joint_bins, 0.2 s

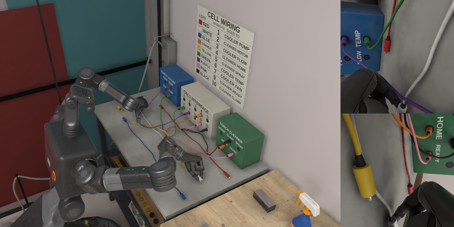R joints 127 44 -123 113 49 -90 55, 549 -322 14, 0 -71 -70, 100 1 -1, 1, tips 15 36 123, 16 59 126, 7 44 66, -9 41 58, -21 40 52. L joints 126 47 -122 115 49 -92 55, 539 337 16, -2 71 -71, -100 -3 0, 0, tips 15 -36 124, 16 -59 126, 6 -44 70, -10 -40 61, -21 -39 55. Torso joints 171. Base. Camera -131 -1243 1215, 40 70 -59, 87 -49 0

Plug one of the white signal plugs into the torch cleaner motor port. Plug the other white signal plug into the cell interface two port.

138 138 132 135 128 139 107 0 127 124 130 127 131 130 128 128 127 128 129 127 128 128 128 139 137 134 134 130 139 105 0 128 132 131 127 125 131 128 128 127 128 128 127 128 128 127 128 128 128 128
